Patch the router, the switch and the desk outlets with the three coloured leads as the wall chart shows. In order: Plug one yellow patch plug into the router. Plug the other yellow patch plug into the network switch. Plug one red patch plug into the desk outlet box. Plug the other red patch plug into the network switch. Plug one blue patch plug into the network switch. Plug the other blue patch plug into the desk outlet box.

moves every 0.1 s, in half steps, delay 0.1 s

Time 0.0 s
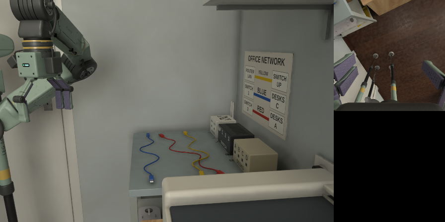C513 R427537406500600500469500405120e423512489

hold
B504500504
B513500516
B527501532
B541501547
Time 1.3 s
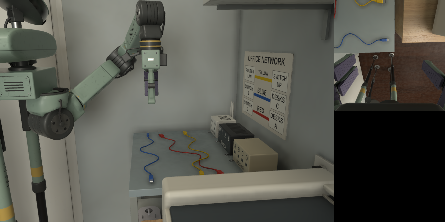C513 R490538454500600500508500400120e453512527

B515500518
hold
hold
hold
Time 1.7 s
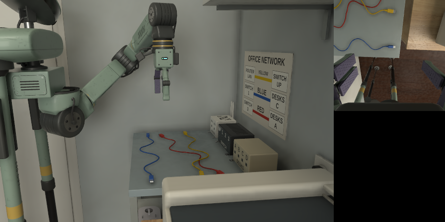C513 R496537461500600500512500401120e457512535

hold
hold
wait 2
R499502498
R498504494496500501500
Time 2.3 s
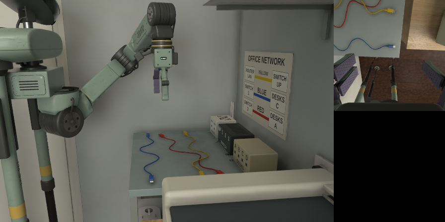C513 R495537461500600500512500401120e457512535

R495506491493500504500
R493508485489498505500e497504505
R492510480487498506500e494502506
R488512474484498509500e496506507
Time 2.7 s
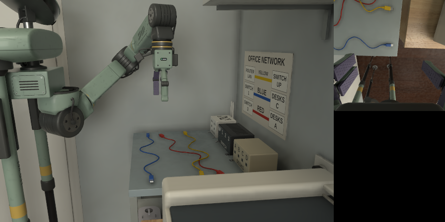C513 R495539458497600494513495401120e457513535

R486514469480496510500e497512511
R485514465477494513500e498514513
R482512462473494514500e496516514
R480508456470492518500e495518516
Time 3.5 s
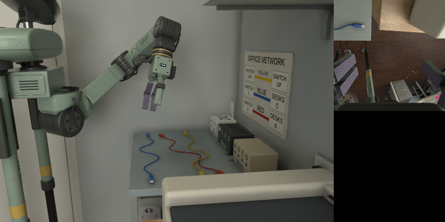C513 R487543443480589460526465410120e455518540

R483476443455478532500e490530522
R487466443454474535500e488530522
R494458447453472539500e489532524
R506450452453468544500e487534525
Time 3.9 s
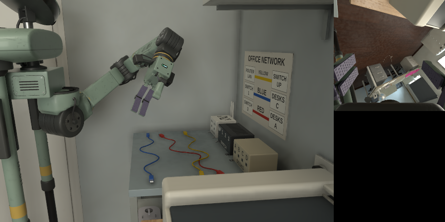C513 R483537429470564429552448432120e453525545

R519444461452464548500e485536526
R532440469453460552500e483538526
R549440481452458556500e481542527
R565444495452454561500e478544525
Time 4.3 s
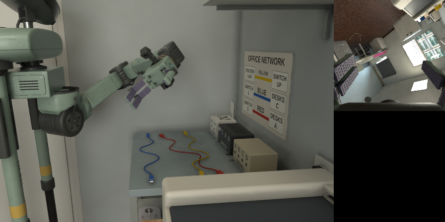C513 R487527422474531409579453462120e450529549

R583452510453452565500e477544526
R595466525456450568500e476542524
R608488540460448575500e476548524
R614514553461448579500e475550522
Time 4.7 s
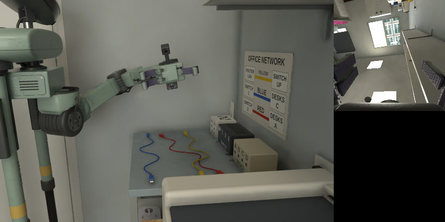C513 R503517423502494400599489503120e446537554

R614542566463448584500e473550521
R611576577467446590500e470552519
R598606583472448592500
R577634581477450595500e469544516
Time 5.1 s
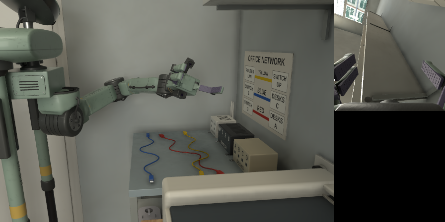C513 R529527438550485415575557534120e439549559

R558650581478452599500e472542513
R539642572480456598500
R528606558483464589500
R525554541485470580500e527506492
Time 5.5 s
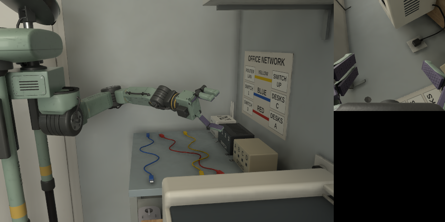C513 R540556454574518435508593535120e435551561

R520502519485480567500e552532484
R506474500481490562500e558512478
R492454488479494561500e551470476
R473454487474490573500e546468478
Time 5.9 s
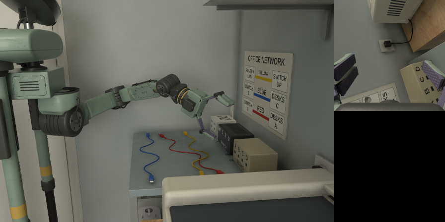C513 R543557457568543441464590524120e442554558

R470474505469474583500e534472481
R482500529471456582500e519476488
R495522545476446572500e501480498
R502534554479440563500e494480500
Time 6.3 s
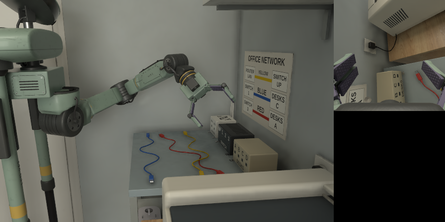C513 R538552459548565441417554492120e449548554

R502536560485436559500e489482503
R500534561485436555500e494484500
R499530559487434552500e494482500
R497530559488432550500e492482500
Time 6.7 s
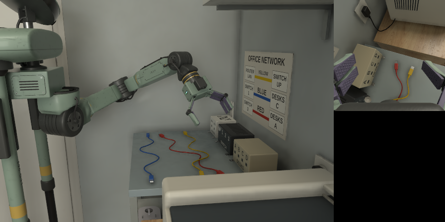C513 R538559470543576451414519453120e448545555

R493526559489432545500e492482500
R490522557490434543500e492482500
R488520558491432540500e492482500
R487520554493434538500e492484500
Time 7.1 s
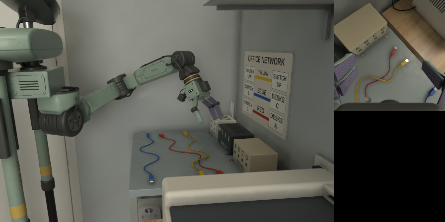C513 R537564482536586464445488417120e446542555

R487518554494432535500e492486500
R484514551495434533500e492488500
R484512551497436530500e492488500
R484510549498438528500e494488500
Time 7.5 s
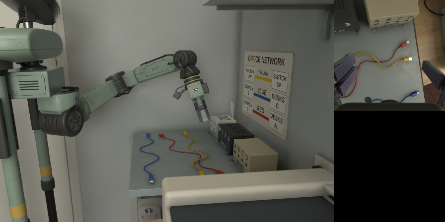C513 R534568493528593475495475403120e444539555

R483510547499440525500e494488500
R482508543501442523500e495484497
R483506541500444521500e495484497
R483504539501446518500e494490500
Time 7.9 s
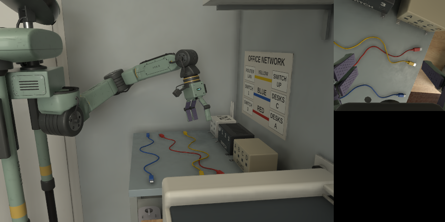C513 R530570504519597485546478414120e442536555

R482502537503450516500e496490499
R481502535503452516500e496490499
R484500530502456514500e496492499
R486500529504460513500e498492499
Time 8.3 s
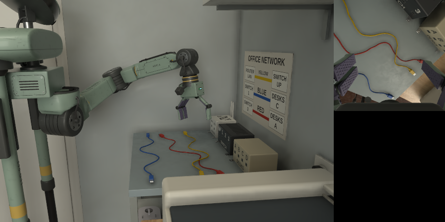C513 R527570511512599491573485433120e441534555

R485500527503462511500e498492499
R486500523503464510500e496492499
R486500521505468509500e496492499
R489500518504472507500e498494499
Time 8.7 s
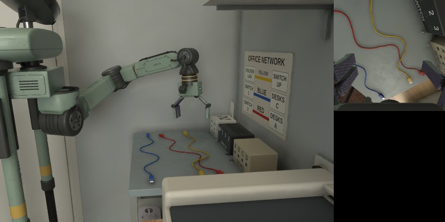C513 R524570517506600496590493456120e440533555

R490498516504476505500e498496499
R492498515502480506500
R493498511501484504500
R496500507501488504500
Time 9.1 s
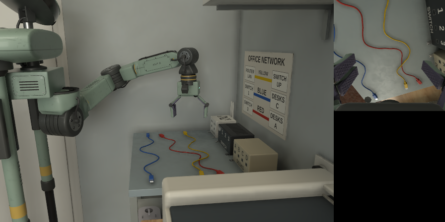C513 R521570520502600499596498473120e440532555

R495500506503492503500
R499500502502494501500
hold
R500500500
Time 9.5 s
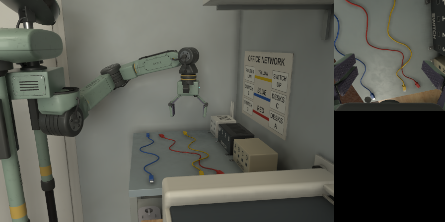C513 R521570521500600500598500480120e439531555

hold
hold
R500504515500498500495
R500510529500494500483
R500518548498490501500
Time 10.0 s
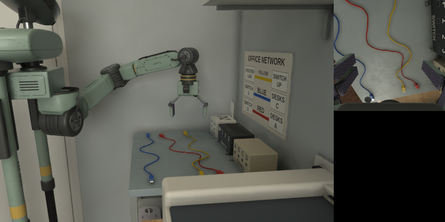C513 R521571523500600500598500481119e439531555

R502522560500488500474
R503524570500486500500
R502524568500486500478
R502524568500486500500e484512509
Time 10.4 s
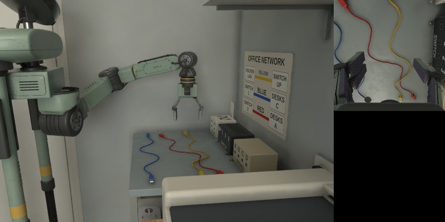C513 R521575536500600500599500490089e436535557

R502524568502486499484e485506507
R502524568502486499500
R502526568500486500480
R502526568500486500500
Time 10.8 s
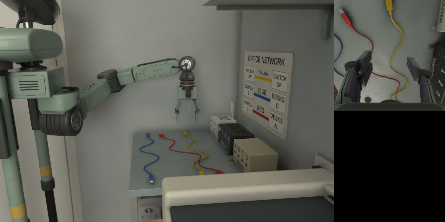C513 R522581552500600499600500501062e433538559

R502526568502486499484
R501530566502486499500e495510504
R501534565502486499482
R500534561500488500500
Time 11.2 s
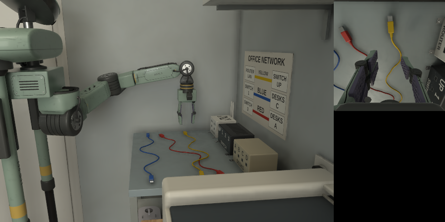C513 R522586564500600500599500510044e433541560

R502532554500488500492
R502524541502490499500
R502518527502494499500
R500508513
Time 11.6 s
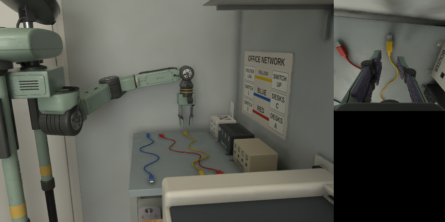C513 R522592574500600500598500518032e434544560

hold
hold
R500498500
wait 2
R499514498
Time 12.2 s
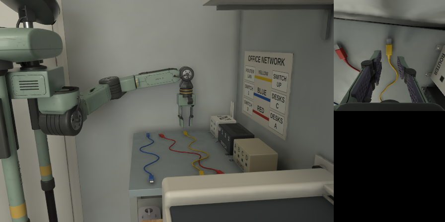C513 R522593575500600500598500518032e434545560

R499530498500500500496
R499542498e495516504
R500542500500500500495e497516503
R498536501e497516503
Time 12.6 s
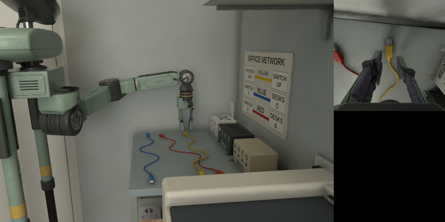C513 R522598575500600500598500518028e433547561

R500526500500500500473e494512502
R500514500
hold
R500502500
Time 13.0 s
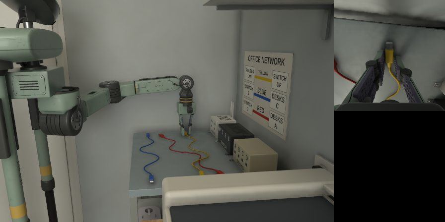C513 R522603575500600500598500518016e433550561

hold
hold
R502486499500502500500
R503472497500506500500
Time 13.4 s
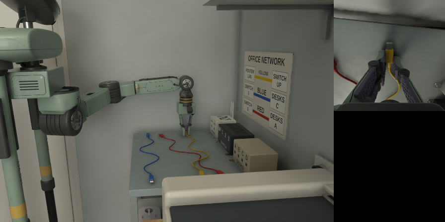C513 R522604575500600500598500518014e433550561

R507466496500518500500
R513470494500528500500
R517476493500536500500
R516482491500538500500
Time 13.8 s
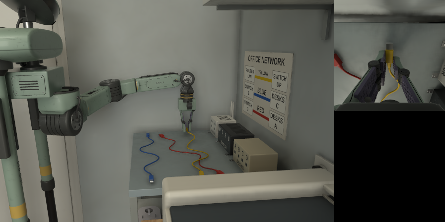C513 R523598574500600500600500506014e435547560

R518482490500540500500e519490492
R518482490500540500500e516484491
R518484490500540500500
R520488490500540500500
